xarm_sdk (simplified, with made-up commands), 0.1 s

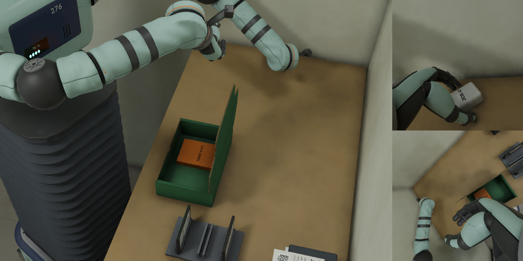R 410 231 413, -44 86 -25, 34 -9 -94, 30, tips 12 18 104, 17 61 105, 3 60 105. L 332 640 18, 1 41 -91, 91 -38 -16, 58, tips 13 -4 104, 18 -75 105, 4 -75 105. Base. Camera 1023 -548 1211, -43 50 -75, 75 66 0
right.set_servo_cartesian([410.5, 231.1, 413.3, -104.8, -14.5, 31.1])
right.set_gripper_position(312)
right.move_thumb(12.2, 18.4, 104.0)
right.move_index(17.4, 60.8, 105.3)
right.move_middle(3.3, 60.3, 105.0)
left.set_servo_cartesian([332.5, 640.2, 17.8, -170.1, -21.9, 63.9])
left.set_gripper_position(608)
left.move_thumb(13.5, -4.3, 104.4)
left.move_index(17.6, -74.5, 105.3)
left.move_middle(3.8, -74.7, 104.8)
base.move(0.0, 0.0, 0.0)

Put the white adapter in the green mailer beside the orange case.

right.set_servo_cartesian([410.7, 231.9, 413.1, -104.9, -14.5, 31.1])
right.set_gripper_position(315)
right.move_thumb(12.4, 18.1, 104.0)
right.move_index(17.4, 60.9, 105.3)
right.move_middle(3.3, 60.4, 104.9)
left.set_servo_cartesian([332.9, 640.7, 16.6, -169.8, -21.9, 63.9])
left.set_gripper_position(502)
left.move_thumb(13.2, -9.4, 104.4)
left.move_index(17.6, -69.6, 105.3)
left.move_middle(3.8, -69.8, 104.8)
base.move(0.0, 0.2, 0.0)
